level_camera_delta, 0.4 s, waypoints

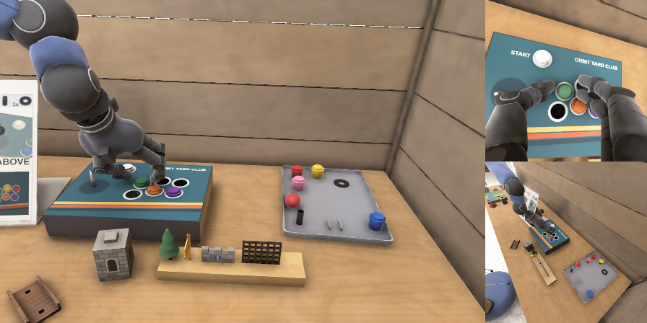R -213 356 612, 14 84 52, 98 -19 3, 40, tips 0 -32 177, 15 31 178, -15 31 179. Base. Camera 443, 1 47 88, 100 -3 0

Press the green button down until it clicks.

R496477502501504503500t500499500i500500500m500500500 B500500500
